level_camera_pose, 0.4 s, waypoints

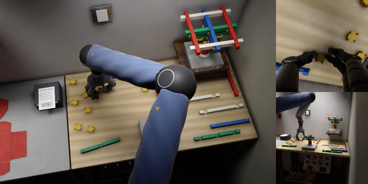R -199 1318 701, -5 100 0, -93 -5 -38, 34, tips 0 -29 177, 15 28 178, -15 27 178. Base. Camera 1343, -1 88 47, 100 1 0
R450829425495600500407495462034t500500500i500500500m500500500 B500500500

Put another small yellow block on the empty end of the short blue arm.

R450830425495600500407495462025t500505500i500496500m500496500
